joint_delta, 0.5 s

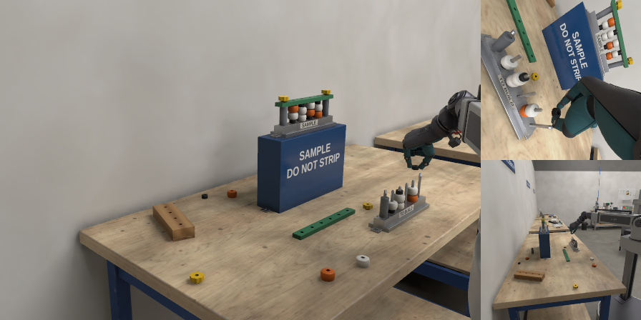R joints 77 91 61 34 -63 -93, 280 -600 143, -1 -42 -91, 100 -1 0, 1, tips 14 32 122, 16 62 122, 7 33 76, -8 29 69, -17 31 61. Torso joints 670. Base. Camera 209 807 526, 39 -88 -27, -91 -41 0

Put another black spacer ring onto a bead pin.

R500486489504512491499t501505499i501495499m500500500r500500499l501500501 B500500500
